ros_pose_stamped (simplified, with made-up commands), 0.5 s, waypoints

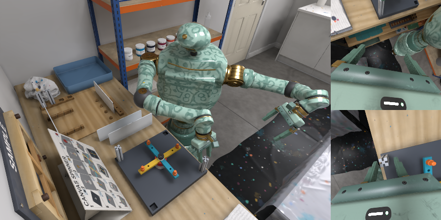R 503 139 152, 19 22 -96, 76 -66 0, 44. L 361 412 274, 15 -54 -83, -96 -27 1, 110. Base. Camera 1060 34 934, -72 -12 -68, -21 98 4
right_pose: {position: {x: 0.5034, y: 0.1387, z: 0.1523}, orientation: {x: -0.900, y: -0.411, z: -0.133, w: 0.061}}
right_gripper: {position: 0.0438}
left_pose: {position: {x: 0.3605, y: 0.4120, z: 0.2738}, orientation: {x: 0.763, y: -0.576, z: 0.232, w: 0.181}}
left_gripper: {position: 0.1100}
base: {forward: 0.0000, left: 0.0000, turn_left: 0.000}

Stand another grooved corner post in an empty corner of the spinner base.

right_pose: {position: {x: 0.5309, y: -0.0504, z: 0.1661}, orientation: {x: -0.942, y: -0.289, z: -0.162, w: 0.050}}
left_pose: {position: {x: 0.3607, y: 0.4113, z: 0.2740}, orientation: {x: 0.763, y: -0.576, z: 0.232, w: 0.181}}
base: {forward: 0.0000, left: -0.0001, turn_left: 0.000}
